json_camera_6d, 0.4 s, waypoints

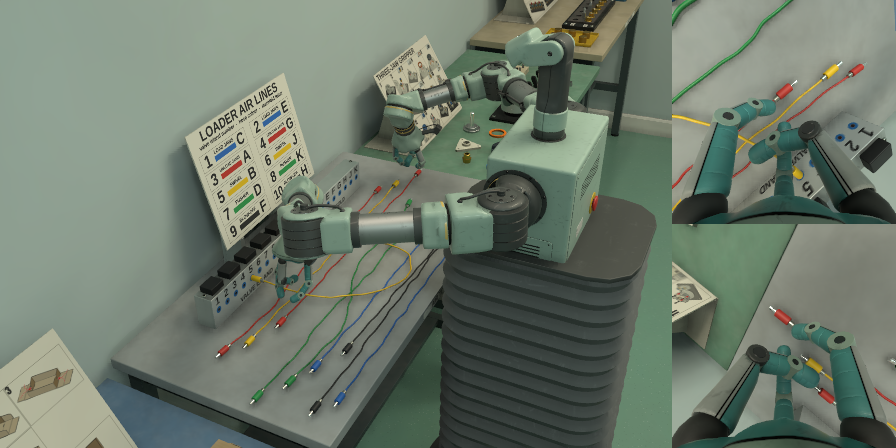R 234 -189 2310, 24 56 79, -41 80 -44, 28, tips 0 28 102, 17 9 146, -17 9 147. L -118 166 1787, -18 96 19, -51 8 -86, 29, tips 0 -28 102, 17 -10 147, -17 -9 146. Base. Camera 1160, -5 -84 -54
{"right": {"position": [0.234, -0.189, 2.310], "rotation": [0.881, 0.215, -0.422, -0.406, 0.802, -0.438], "gripper": 0.028, "thumb": [0.000, 0.028, 0.102], "index": [0.017, 0.009, 0.146], "middle": [-0.017, 0.009, 0.147]}, "left": {"position": [-0.118, 0.166, 1.787], "rotation": [0.842, 0.253, -0.476, -0.508, 0.078, -0.858], "gripper": 0.029, "thumb": [0.000, -0.028, 0.102], "index": [0.017, -0.010, 0.147], "middle": [-0.017, -0.009, 0.146]}, "base": [0.000, 0.000, 0.000]}

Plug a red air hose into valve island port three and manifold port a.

{"right": {"position": [0.247, -0.172, 2.342], "rotation": [0.870, 0.226, -0.439, -0.423, 0.799, -0.427], "gripper": 0.028, "thumb": [0.000, 0.028, 0.102], "index": [0.017, 0.009, 0.145], "middle": [-0.016, 0.009, 0.147]}, "left": {"position": [-0.129, 0.210, 1.784], "rotation": [0.870, 0.224, -0.439, -0.467, 0.089, -0.880], "gripper": 0.029, "thumb": [0.000, -0.028, 0.102], "index": [0.017, -0.010, 0.147], "middle": [-0.017, -0.009, 0.146]}, "base": [0.000, 0.000, 0.000]}
